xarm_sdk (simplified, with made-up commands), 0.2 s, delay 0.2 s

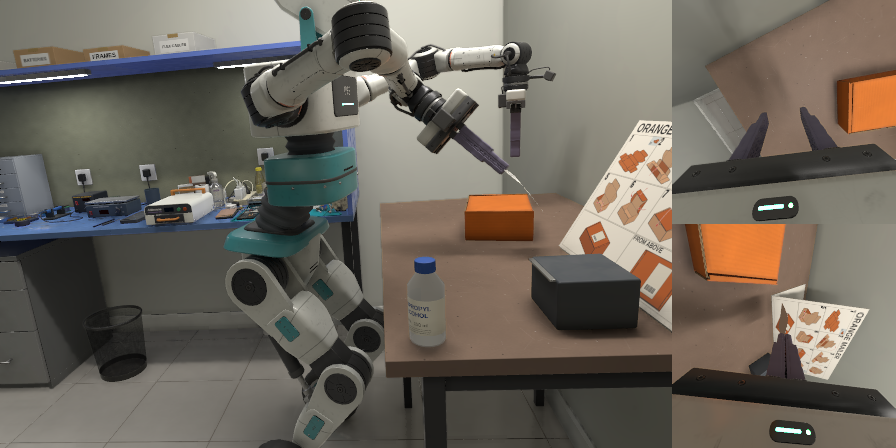R 505 -170 175, 73 -21 -65, 67 5 74, 0. L 549 259 159, 0 0 -100, -3 -100 0, 60. Base. Camera 492 -1135 303, -32 92 -23, 95 31 -8
right.set_servo_cartesian([504.8, -170.1, 175.2, 131.2, 10.2, 82.8])
right.set_gripper_position(1)
left.set_servo_cartesian([548.7, 258.8, 159.3, 180.0, 0.0, -1.9])
left.set_gripper_position(396)
base.move(0.0, 0.0, 0.0)

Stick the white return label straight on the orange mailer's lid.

right.set_servo_cartesian([496.8, -69.9, 175.6, 130.9, 10.0, 80.3])
right.set_gripper_position(0)
left.set_servo_cartesian([548.7, 258.9, 159.7, 179.9, 0.0, -1.9])
